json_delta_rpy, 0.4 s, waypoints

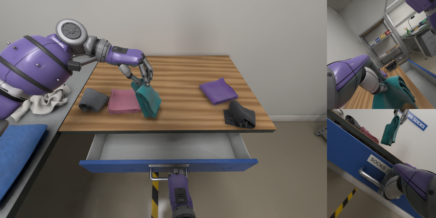R 292 -34 693, 41 3 -91, 91 4 41, 0, tips 14 49 121, 18 56 124, 4 53 123, -12 56 120. L 531 60 976, -1 -42 -91, 0 91 -42, 4, tips 15 -32 125, 22 -51 126, 3 -52 126, -13 -47 122. Base. Head 0 50. Camera 180 0 1254, 64 0 -77, 0 -100 0

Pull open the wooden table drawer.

{"right": {"position": {"x": -27.7, "y": 0.7, "z": 0.7}, "rotation": {"roll": -0.5, "pitch": 3.8, "yaw": 0.5}, "thumb": {"thumb_x": 6.0, "thumb_y": 27.0, "thumb_z": -16.0}, "index": {"index_x": 1.6, "index_y": -19.5, "index_z": -8.9}, "middle": {"middle_x": 0.6, "middle_y": -3.3, "middle_z": -1.7}, "ring": {"ring_x": 0.8, "ring_y": -2.5, "ring_z": -0.6}}, "left": {"position": {"x": -0.5, "y": 0.1, "z": 0.6}, "grip": 0.00, "thumb": {"thumb_x": 3.8, "thumb_y": -34.1, "thumb_z": -14.7}, "index": {"index_x": -4.0, "index_y": 19.8, "index_z": -8.9}, "middle": {"middle_x": 2.0, "middle_y": 10.4, "middle_z": -5.8}, "ring": {"ring_x": 0.2, "ring_y": 0.1, "ring_z": -0.4}}, "base": {"forward": 0.1, "left": 0.0, "turn_left": 0.0}, "head": {"pan": -0.1, "tilt": -0.2}}
